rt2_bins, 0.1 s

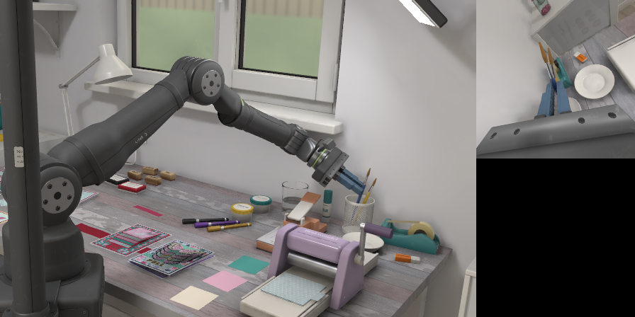R 332 -773 905, -46 -74 -49, -66 66 -36, 8. Camera -1090 -169 1386, 95 -18 -27, -17 -98 5

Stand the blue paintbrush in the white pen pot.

0 128 127 127 128 128 128 172
